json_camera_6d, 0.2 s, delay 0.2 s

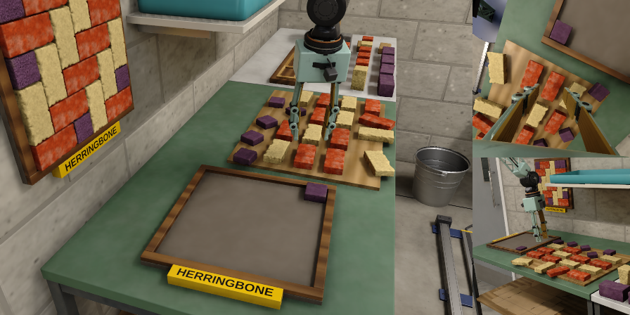R 201 -74 1102, 0 78 62, -100 0 -1, 66. Base. Camera 622, 1 -85 -52
{"arm": {"position": [0.201, -0.074, 1.102], "rotation": [0.010, 0.621, -0.784, -1.000, 0.004, -0.009], "gripper": 0.066}, "base": [0.000, 0.000, 0.000]}

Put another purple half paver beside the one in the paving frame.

{"arm": {"position": [0.204, -0.129, 1.192], "rotation": [0.189, 0.609, -0.770, -0.982, 0.095, -0.166], "gripper": 0.066}, "base": [0.000, 0.000, 0.000]}
